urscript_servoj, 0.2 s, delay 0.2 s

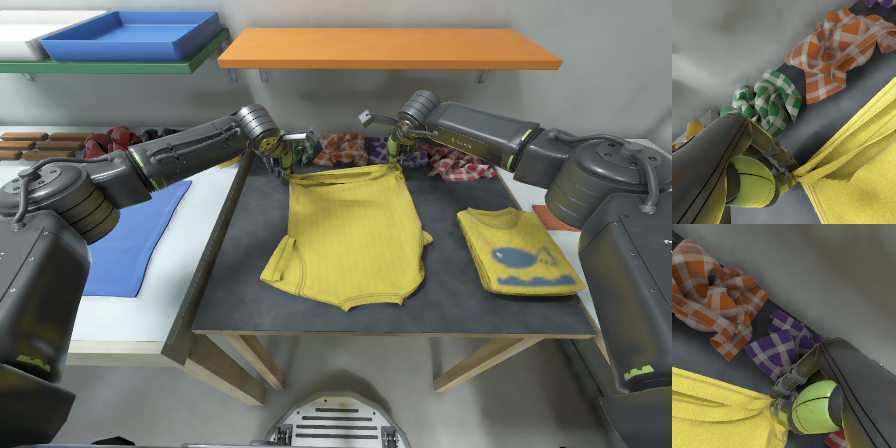R joints 91 21 -98 60 -116 57 -126, 701 -141 46, 4 1 -100, 100 -8 4, 0, tips 15 41 125, 21 53 126, 2 49 126, -12 47 122, -28 49 109. L joints 84 29 -87 76 54 -65 55, 653 140 36, 3 0 -100, -100 -1 -3, 0, tips 14 -45 124, 23 -55 127, 3 -43 123, -12 -47 122, -28 -49 109. Torso joints 325. Base. Camera 102 2 471, 66 1 -75, 2 -100 0
servoj([1.5942, 0.3680, -1.7126, 1.0439, -2.0190, 0.9870, -2.2014]) # right
rq_move(255) # right
set_thumb([0.015, 0.041, 0.125]) # right
set_index([0.021, 0.053, 0.126]) # right
set_middle([0.002, 0.049, 0.126]) # right
set_ring([-0.012, 0.047, 0.122]) # right
set_little([-0.028, 0.049, 0.109]) # right
servoj([1.4701, 0.5037, -1.5117, 1.3303, 0.9417, -1.1284, 0.9608]) # left
rq_move(255) # left
set_thumb([0.014, -0.045, 0.124]) # left
set_index([0.023, -0.055, 0.127]) # left
set_middle([0.003, -0.043, 0.123]) # left
set_ring([-0.012, -0.047, 0.122]) # left
set_little([-0.028, -0.049, 0.109]) # left
set_torso([0.325])
set_base([0.000, 0.000, 0.0000])

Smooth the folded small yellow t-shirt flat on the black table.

servoj([1.5561, 0.2741, -1.7054, 0.8457, -1.9803, 0.9858, -2.2458]) # right
set_thumb([0.020, 0.077, 0.104]) # right
set_index([0.019, 0.028, 0.115]) # right
set_middle([0.005, 0.037, 0.119]) # right
set_little([-0.028, 0.050, 0.109]) # right
servoj([1.4632, 0.4586, -1.5036, 1.2313, 1.0163, -1.1454, 0.8812]) # left
set_thumb([0.020, -0.079, 0.104]) # left
set_index([0.019, -0.030, 0.115]) # left
set_middle([0.005, -0.037, 0.119]) # left
set_ring([-0.012, -0.048, 0.122]) # left
set_little([-0.028, -0.050, 0.109]) # left
set_base([0.000, 0.000, 0.0002])
